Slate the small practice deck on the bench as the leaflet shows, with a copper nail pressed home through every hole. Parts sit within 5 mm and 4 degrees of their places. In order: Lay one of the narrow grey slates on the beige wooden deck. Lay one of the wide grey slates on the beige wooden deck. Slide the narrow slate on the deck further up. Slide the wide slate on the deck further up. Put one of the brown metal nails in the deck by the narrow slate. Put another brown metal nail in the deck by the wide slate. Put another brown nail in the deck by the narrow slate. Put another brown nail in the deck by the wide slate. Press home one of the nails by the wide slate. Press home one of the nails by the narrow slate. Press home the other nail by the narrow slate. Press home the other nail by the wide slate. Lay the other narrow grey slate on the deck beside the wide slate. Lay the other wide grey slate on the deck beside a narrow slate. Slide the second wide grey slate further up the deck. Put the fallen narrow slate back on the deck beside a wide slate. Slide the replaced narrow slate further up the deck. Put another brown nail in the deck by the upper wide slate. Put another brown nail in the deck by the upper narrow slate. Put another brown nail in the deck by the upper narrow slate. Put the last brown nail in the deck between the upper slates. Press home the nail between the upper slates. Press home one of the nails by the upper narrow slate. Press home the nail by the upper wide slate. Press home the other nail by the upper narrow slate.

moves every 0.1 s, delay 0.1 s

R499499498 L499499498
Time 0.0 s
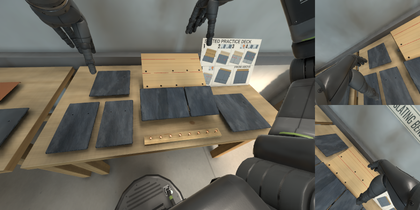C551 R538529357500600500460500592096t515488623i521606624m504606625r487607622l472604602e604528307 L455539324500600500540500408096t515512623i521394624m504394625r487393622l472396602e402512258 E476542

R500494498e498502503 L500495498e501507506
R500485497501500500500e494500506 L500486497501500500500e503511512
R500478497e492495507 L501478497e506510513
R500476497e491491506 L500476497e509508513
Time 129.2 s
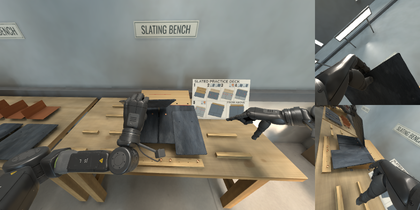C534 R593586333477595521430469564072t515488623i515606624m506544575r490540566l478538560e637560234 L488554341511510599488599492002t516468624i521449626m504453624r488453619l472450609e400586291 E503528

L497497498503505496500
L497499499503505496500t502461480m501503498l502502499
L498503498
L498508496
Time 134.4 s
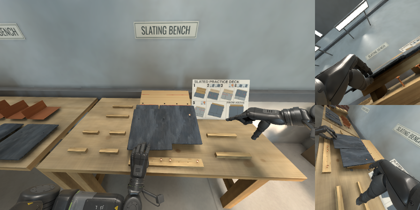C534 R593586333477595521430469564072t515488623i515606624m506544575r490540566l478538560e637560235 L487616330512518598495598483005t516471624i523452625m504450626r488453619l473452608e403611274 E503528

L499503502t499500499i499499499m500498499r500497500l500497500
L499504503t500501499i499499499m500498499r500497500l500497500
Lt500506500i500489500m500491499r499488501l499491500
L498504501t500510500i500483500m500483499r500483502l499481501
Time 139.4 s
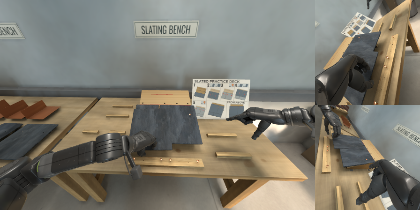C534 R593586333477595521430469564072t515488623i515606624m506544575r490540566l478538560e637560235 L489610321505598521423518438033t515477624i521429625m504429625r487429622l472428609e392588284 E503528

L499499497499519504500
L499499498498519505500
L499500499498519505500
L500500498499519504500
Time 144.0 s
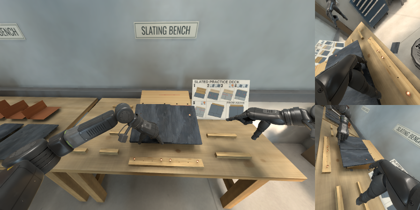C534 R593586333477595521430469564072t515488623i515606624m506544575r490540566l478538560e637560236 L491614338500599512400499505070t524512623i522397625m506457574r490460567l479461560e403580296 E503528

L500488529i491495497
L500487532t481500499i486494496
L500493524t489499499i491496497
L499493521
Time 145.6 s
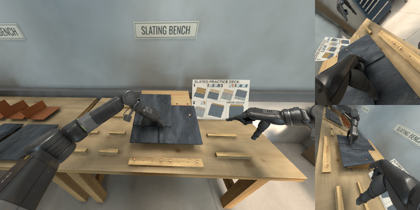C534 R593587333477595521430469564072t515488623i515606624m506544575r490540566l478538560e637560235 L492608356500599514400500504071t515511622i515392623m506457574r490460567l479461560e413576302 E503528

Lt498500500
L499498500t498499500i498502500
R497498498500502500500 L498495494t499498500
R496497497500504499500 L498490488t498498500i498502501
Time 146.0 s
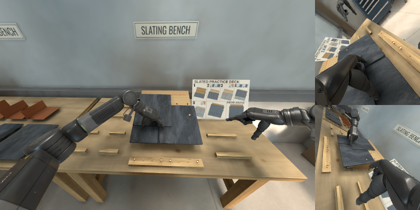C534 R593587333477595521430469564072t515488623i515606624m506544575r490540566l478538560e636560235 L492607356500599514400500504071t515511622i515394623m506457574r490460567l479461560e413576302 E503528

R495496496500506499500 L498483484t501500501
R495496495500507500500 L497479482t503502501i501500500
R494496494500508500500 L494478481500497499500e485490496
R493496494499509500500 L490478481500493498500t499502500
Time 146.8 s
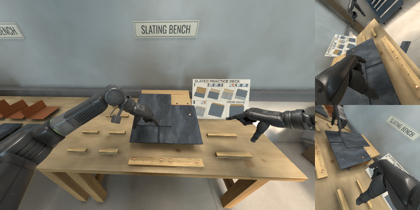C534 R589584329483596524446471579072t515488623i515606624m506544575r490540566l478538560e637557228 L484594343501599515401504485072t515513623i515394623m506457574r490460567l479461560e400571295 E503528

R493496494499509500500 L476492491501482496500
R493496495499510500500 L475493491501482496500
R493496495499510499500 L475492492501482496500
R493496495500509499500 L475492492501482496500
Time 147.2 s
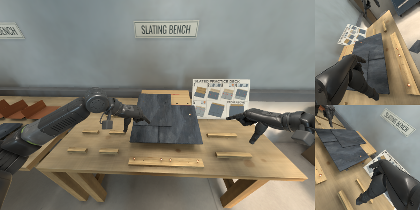C534 R586583328486596525457471586072t515488623i515606624m506544575r490540566l478538560e638557226 L474591340503598518409510460072t515513623i515394623m506457574r490460567l479461560e388570287 E503528

R493496495500509500500 L475492492501483497500
R493496495499509500500 L475492491500483497500
R493496495499509500500 L475492491500482496500
R493496495500509500500 L476493492501482496500
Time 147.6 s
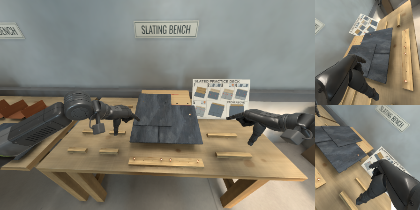C534 R584582326490596526469472591072t515488623i515606624m506544575r490540566l478538560e638556226 L464587337503598519423515438072t515513623i515394623m506457574r490460567l479461560e380568278 E503528

R493496494500510499500 L476492493501482497500
R493496494499510499500 L476492492501482497500
R494496495499509500500 L476492493501482496500
R494496495499509500500 L475492493501482496500e488490478
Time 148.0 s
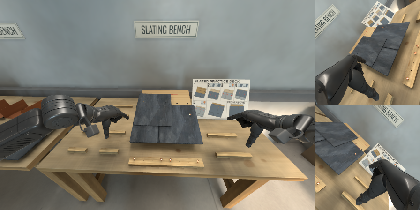C534 R582580324495596526482473595072t515488623i515606624m506544575r490540566l478538560e638557228 L454584334503598522443520420072t515513623i515394623m506457574r490460567l479461560e373566269 E503528

R494496495499509499500 L475492492501482497500
R494496494500509499500 L476492492501482497500
R495497495500508500500 L477493492500482496500
R495497496500507500500 L477493491500483496500
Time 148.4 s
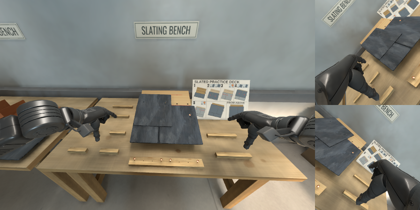C534 R579579322499596527495473596072t515488623i515606624m506544575r490540566l478538560e637558232 L443582331502597524468523408072t515513623i515394623m506457574r490460567l479461560e369563260 E503528

R496498497499506500500 L478493491501484497500
R497498497499505500500 L480494492501485498500
R498498498500503499500 L485495494500489498500
R498499498500502499500e500497503 L490496496500493499500
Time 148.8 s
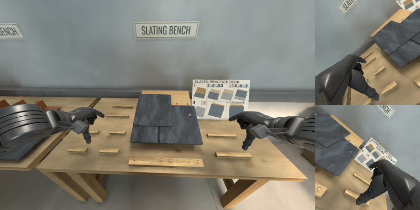C534 R578579321501597526503474597072t515488623i515606624m506544575r490540566l478538560e637558236 L434579328501597525491525404072t515513623i515394623m506457574r490460567l479461560e366560253 E503528

L496498498
L499499499500499500500
hold
hold
hold
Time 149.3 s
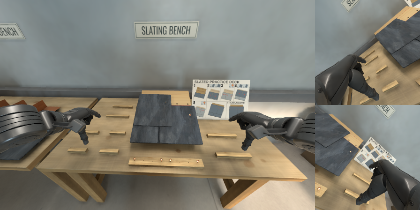C534 R578579320502597526504474597072t515488623i515606624m506544575r490540566l478538560e637558236 L433579327501597526495526403072t515513623i515394623m506457574r490460567l479461560e366559251 E503528

hold
R500499500
L501500500
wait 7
R500499500
E490504
E467514
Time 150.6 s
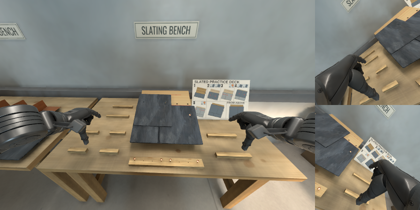C534 R577578321501597526503474597072t515488623i515606624m506544575r490540566l478538560e637558237 L432579326501597526496526403072t515513623i515394623m506457574r490460567l479461560e365560250 E503528

E435528
E401543
E374555
L500499500 E357562
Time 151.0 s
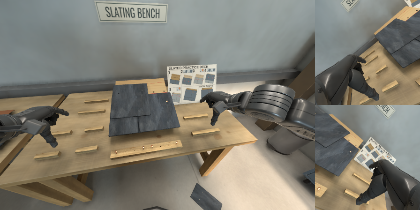C543 R541575343493597525470474592072t515488623i515606624m506544575r490540566l478538560e625554285 L402576299492597524529526408072t515513623i515394623m506457574r490460567l479461560e365556205 E483537

E353563
E361560
E381551
E412538
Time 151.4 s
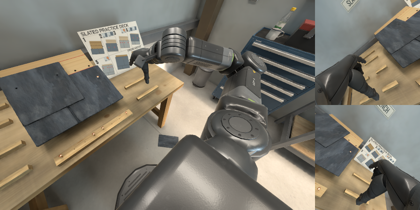C554 R476571351481597518428474564072t515488623i515606624m506544575r490540566l478538560e578551343 L380572242481597517572526435072t515513623i515394623m506457574r490460567l479461560e396553142 E452550

E448522
hold
hold
hold
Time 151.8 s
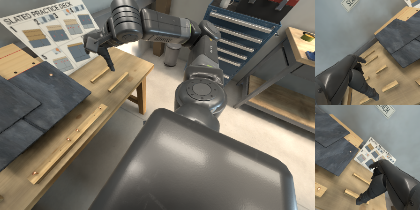C559 R449570343477597513415474545072t515488623i515606624m506544575r490540566l478538560e550549360 L380570215477597512585526454072t515513623i515394623m506457574r490460567l479461560e419551122 E438556

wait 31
E502500
E517499
E543497
E575494
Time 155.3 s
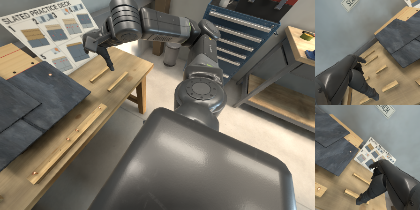C559 R450570344477597513415474546072t515488623i515606624m506544575r490540566l478538560e551549360 L380570217477597512584526453072t515513623i515394623m506457574r490460567l479461560e418551123 E439556

E606492
E631490
E649489
E655488
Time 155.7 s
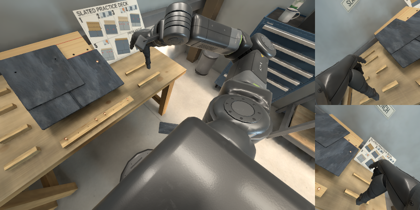C559 R496570354484597520439474575072t515488623i515606624m506544575r490540566l478538560e595549331 L383570263484597520560526425072t515513623i515394623m506457574r490460567l479461560e383551161 E461554

E651488
E638489
E614491
E583494
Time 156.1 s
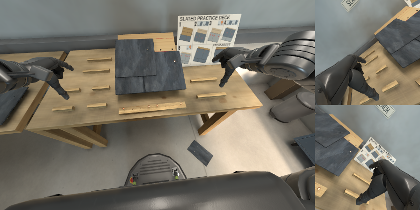C558 R570570331499597526496474597072t515488623i515606624m506544575r490540566l478538560e636550253 L425571326499597526503526403072t515513623i515394623m506457574r490460567l479461560e364552245 E498551

E548496
hold
hold
hold
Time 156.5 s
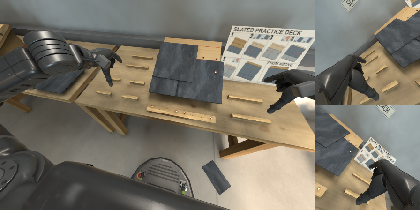C556 R595571308507597525523474594072t515488623i515606624m506544575r490540566l478538560e636550214 L454571343506597525476526406072t515513623i515394623m506457574r490460567l479461560e373552282 E514550

hold
hold
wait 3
B497497499
B490490497
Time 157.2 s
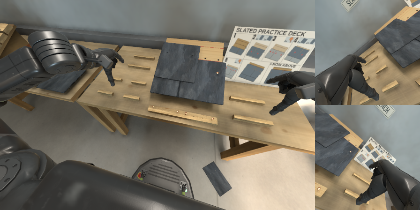C556 R596571307507597525524474594072t515488623i515606624m506544575r490540566l478538560e636550213 L455571343506597525475526407072t515513623i515394623m506457574r490460567l479461560e374552283 E515550

B480481495
B471473493
B463466492
B457460490
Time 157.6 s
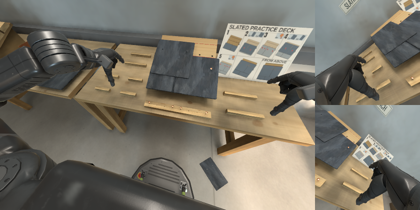C556 R596571306507597525524474594072t515488623i515606624m506544575r490540566l478538560e635550214 L456571343506597525475525407072t515513623i515394623m506457574r490460567l479461560e373552284 E515550

B453457489
B452456488
B453457489
B456459489
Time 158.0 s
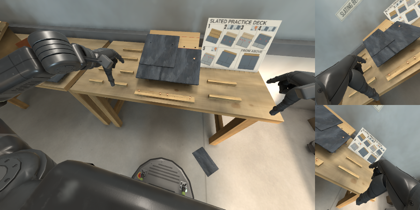C556 R596571307507597525524474594072t515488623i515606624m506544575r490540566l478538560e634550217 L455571344506597525475526407072t515513623i515394623m506457574r490460567l479461560e372552286 E515550

B460462490
B466469492
B474476494
B483484496
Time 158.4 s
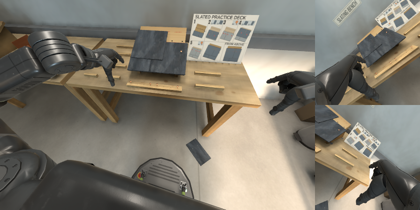C556 R595571307507597525524474594072t515488623i515606624m506544575r490540566l478538560e635550214 L455571344506597525475526407072t515513623i515394623m506457574r490460567l479461560e373552284 E515550

B493493498
B500496498
B504490496
B506481492
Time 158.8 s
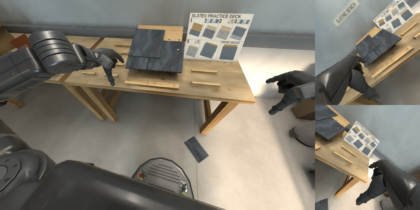C556 R596571307507597525523474594072t515488623i515606624m506544575r490540566l478538560e638550213 L455572344507597525475525406072t515513623i515394623m506457574r490460567l479461560e375552283 E515550

B507472488
B509464485
B511456483
B513450480
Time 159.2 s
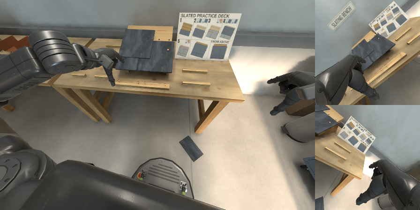C556 R596571307507597525524474594072t515488623i515606624m506544575r490540566l478538560e634550213 L456571343506597525475526407072t515513623i515394623m506457574r490460567l479461560e372552283 E515550

B515446477
B516441475
B517437474
B518433473
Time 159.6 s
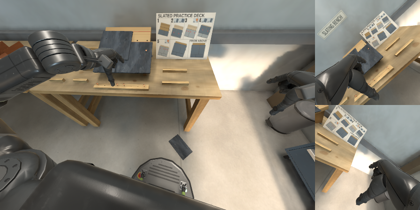C556 R596571307507597525524474594072t515488623i515606624m506544575r490540566l478538560e633550214 L455571343506597525475526407072t515513623i515394623m506457574r490460567l479461560e370552282 E515550

B518431472
B518431471
B518431471
B518432472
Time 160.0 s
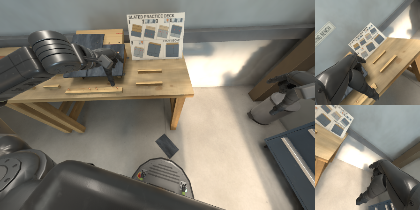C556 R596571307507597525524474594072t515488623i515606624m506544575r490540566l478538560e632550214 L455571343506597525475526407072t515513623i515394623m506457574r490460567l479461560e369552282 E515550

B517434473
B516437474
B515442475
B514446478
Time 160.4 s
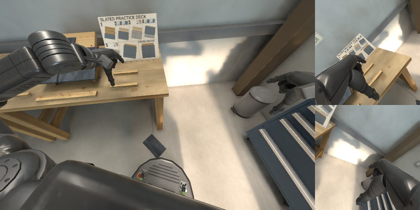C556 R595571307507597525524474594072t515488623i515606624m506544575r490540566l478538560e632550214 L455571343506597525475525407072t515513623i515394623m506457574r490460567l479461560e369552282 E515550

B513453480
B511460483
B509467486
B507475490
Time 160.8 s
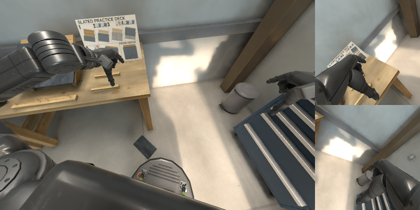C556 R595571307507597525524474594072t515488623i515606624m506544575r490540566l478538560e635550213 L455571343506597525475525407072t515513623i515394623m506457574r490460567l479461560e373552283 E515550

B505484494
B502492497
hold
hold
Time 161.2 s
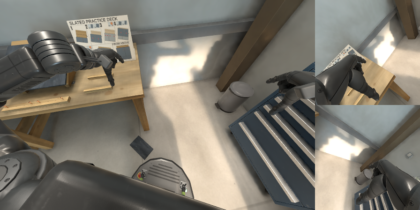C556 R595571307507597525524474594072t515488623i515606624m506544575r490540566l478538560e635550213 L455571344506597525475525407072t515513623i515394623m506457574r490460567l479461560e373552283 E515550

hold
hold
hold
hold
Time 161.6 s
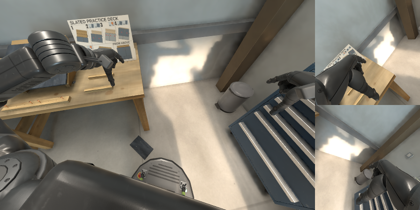C556 R596571307507597525524474594072t515488623i515606624m506544575r490540566l478538560e636550213 L455571343506597525475526407072t515513623i515394623m506457574r490460567l479461560e374552283 E515550

hold
R499499500
hold
hold
hold
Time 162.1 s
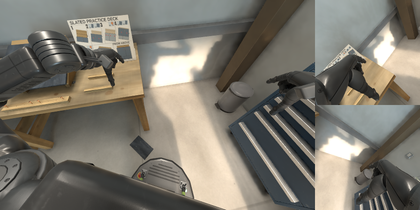C556 R596571307507597525524474594072t515488623i515606624m506544575r490540566l478538560e636550213 L455571343506597525475526407072t515513623i515394623m506457574r490460567l479461560e374552283 E515550

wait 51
R501509499497500501500 L497508504497496500500
R502520498494500502500 L493518508495492501500
R502529497492501502500 L489528507493488501500
R502534495492500502500 L486533501491486501500
